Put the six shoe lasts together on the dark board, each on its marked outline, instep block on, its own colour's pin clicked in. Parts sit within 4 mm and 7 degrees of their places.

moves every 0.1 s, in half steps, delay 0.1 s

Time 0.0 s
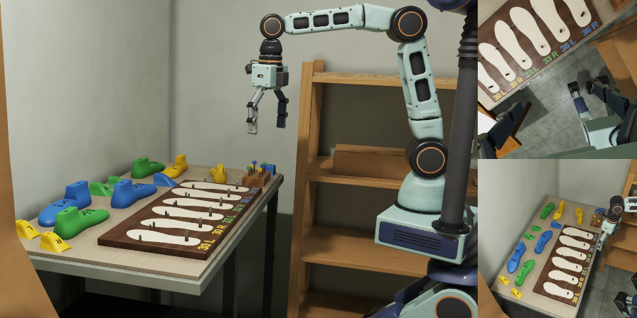C512 R518555604500600499559500581138e606480600

hold
B504501500
B513504500
B526507500
B539510500
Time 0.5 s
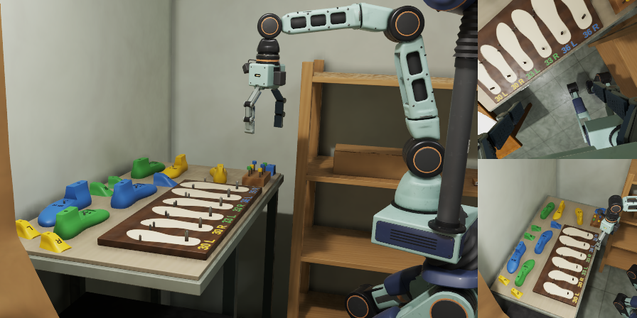C512 R515555605500600499559501581138e604480601

B549513501
B555515501
B559517501
B559517500
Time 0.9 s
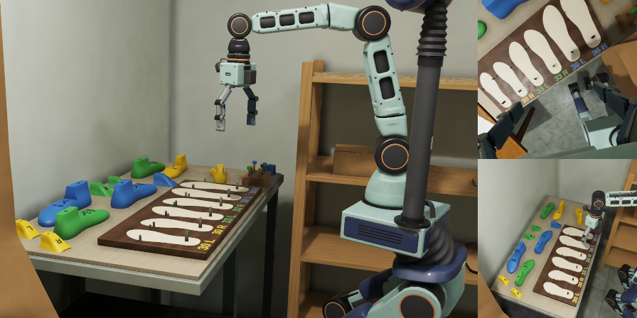C512 R494555613500600499558500581138e585480608

B555515500
B549513501
B541511501
B529508500
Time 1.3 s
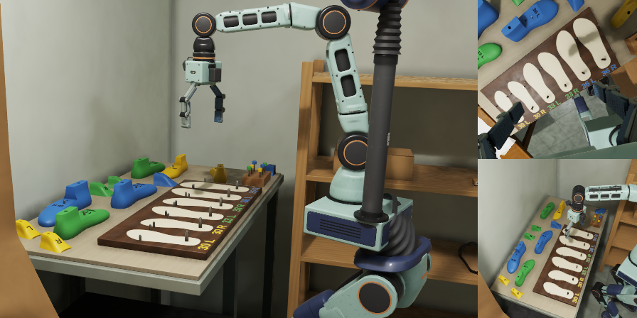C512 R470555621500600499558500581138e561480617

B515504500
hold
hold
hold
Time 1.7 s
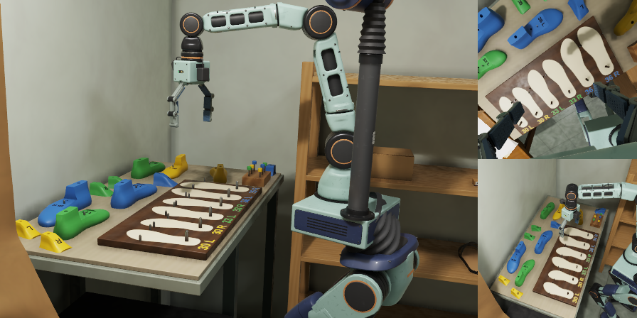C512 R465555623500600499558500581138e552480620

hold
hold
hold
R493506515500498502500
R481514533502498504494
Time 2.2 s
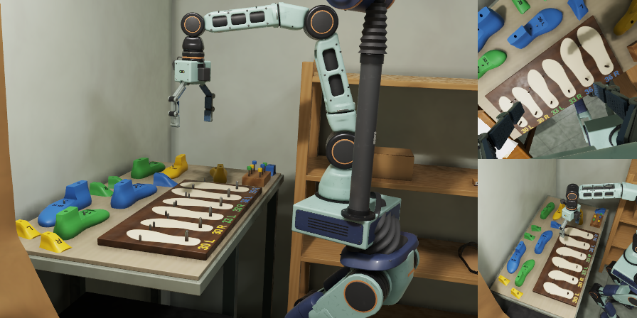C512 R465555623500600499558500581138e553480620

R467526559503496506500
R453536582503494508488
R446542596503492508500
R446542598505492510496
